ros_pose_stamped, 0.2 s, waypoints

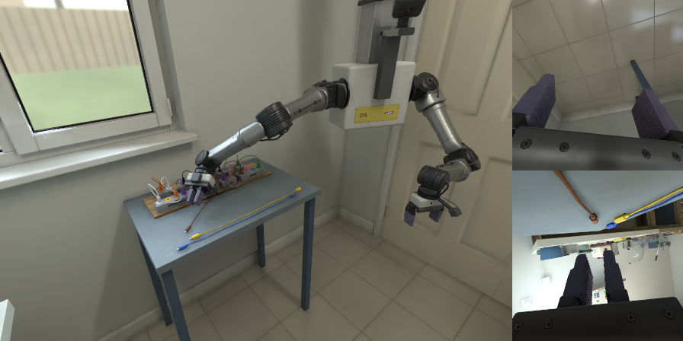R 306 -820 879, 77 -34 -54, 41 91 1, 17. L 448 8 766, 0 0 -100, 0 -100 0, 94. Base. Camera 1133 -692 1371, -90 12 -43, 15 99 -5
right_pose: {position: {x: 0.3060, y: -0.8204, z: 0.8794}, orientation: {x: 0.185, y: 0.859, z: -0.095, w: 0.468}}
right_gripper: {position: 0.0173}
left_pose: {position: {x: 0.4485, y: 0.0082, z: 0.7656}, orientation: {x: 1.000, y: 0.000, z: 0.000, w: 0.000}}
left_gripper: {position: 0.0940}
base: {forward: 0.0000, left: 0.0000, turn_left: 0.000}

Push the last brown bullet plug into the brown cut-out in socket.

right_pose: {position: {x: 0.3154, y: -0.8269, z: 0.8632}, orientation: {x: 0.181, y: 0.855, z: -0.100, w: 0.475}}
left_pose: {position: {x: 0.4485, y: 0.0083, z: 0.7655}, orientation: {x: 1.000, y: 0.000, z: 0.000, w: 0.000}}
base: {forward: -0.0001, left: -0.0001, turn_left: 0.000}
